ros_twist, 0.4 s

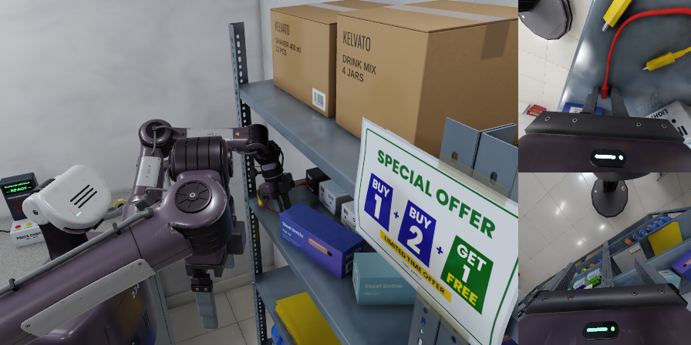R 362 -100 1575, 0 0 -100, 0 100 0, 110. L 404 545 1267, 27 -21 -94, 61 80 -1, 23. Base. Camera 505 -536 2012, -14 87 -48, 99 13 -6

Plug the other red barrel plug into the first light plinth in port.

right_twist: {linear: {x: 0.000, y: 0.000, z: 0.000}, angular: {x: 0.00, y: 0.00, z: 0.00}}
right_gripper: {position: 0.110}
left_twist: {linear: {x: -0.001, y: 0.001, z: -0.002}, angular: {x: 0.02, y: 0.00, z: -0.02}}
left_gripper: {position: 0.001}
cmd_vel: {linear: {x: 0.000, y: 0.000}, angular: {z: 0.000}}
